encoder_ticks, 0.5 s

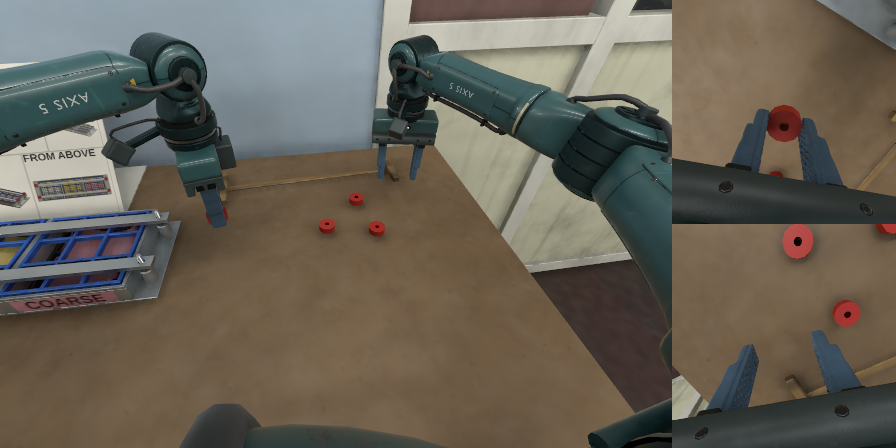R joints 83 35 -77 58 -99 95 -137, 597 -303 91, 0 0 -100, 37 93 0, 52. L joints 98 14 -95 73 -82 89 153, 527 38 132, 0 0 -100, 100 8 0, 30. Torso joints 267. Base. Head -17 43. Camera 109 -24 460, 70 -22 -68, -29 -96 0
2998,2452,1173,2707,916,3133,493,52,3160,2205,967,2873,1119,3064,3788,30,267,0,0,2048,1853,2536

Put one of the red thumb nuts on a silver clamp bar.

2997,2403,1167,2665,911,3123,465,49,3164,2340,958,2872,1116,3071,3823,18,267,0,0,2048,1853,2536
